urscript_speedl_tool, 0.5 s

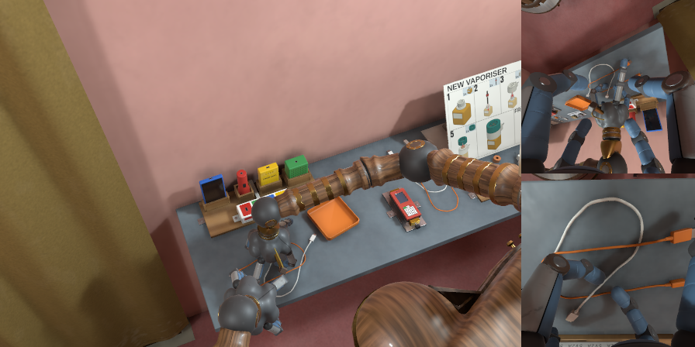R -51 1410 727, 0 100 0, -90 0 43, 20, tips 0 -20 163, 146 0 158, 0 20 162, -146 0 158. L -76 1214 521, 9 86 49, -80 36 -48, 90, tips 0 55 179, 55 0 179, 0 -55 179, -55 0 179. Base. Camera 1425, -5 80 60, 100 6 0

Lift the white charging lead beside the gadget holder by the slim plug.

speedl(in_tool([0.001, 0.001, 0.024, 0.00, 0.00, 0.00]), a=5) # right
rq_move(228) # right
set_thumb([0.000, 0.000, 0.000]) # right
set_index([0.000, 0.000, 0.000]) # right
set_middle([0.000, 0.000, 0.000]) # right
set_ring([0.000, 0.000, 0.000]) # right
speedl(in_tool([0.000, 0.000, 0.000, 0.00, 0.00, 0.00]), a=5) # left
rq_move(138) # left
set_thumb([0.000, 0.000, 0.000]) # left
set_index([0.000, 0.000, 0.000]) # left
set_middle([0.000, 0.000, 0.000]) # left
set_ring([0.000, 0.000, 0.000]) # left
set_base([0.000, 0.000, 0.000])
